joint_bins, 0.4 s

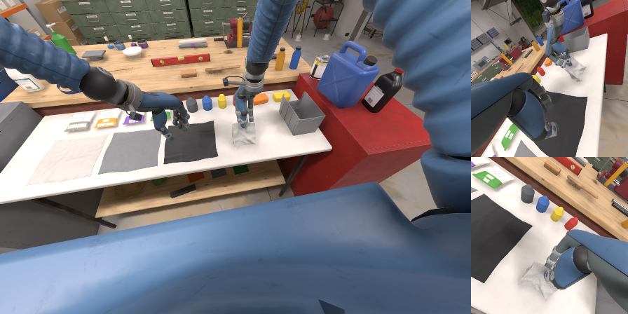R joints 126 -12 -2 92 20 -18 -8, 698 -172 906, -36 0 -93, 93 0 -36, 0, tips 28 69 195, 37 93 200, 7 87 197, -22 86 193. L joints 132 22 21 114 22 3 -76, 638 149 970, 1 0 -100, -71 71 -1, 43, tips 27 -41 198, 37 -109 200, 7 -109 200, -22 -110 194. Torso joints 320. Camera 93 -12 1474, 57 -11 -81, -19 -98 0

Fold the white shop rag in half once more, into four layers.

92 128 112 64 122 80 138 0 128 128 128 128 128 128 128 128 128 128 128 128 128 128 128 129 128 128 128 70 128 128 128 128 128 128 128 128 128 128 128 128 128
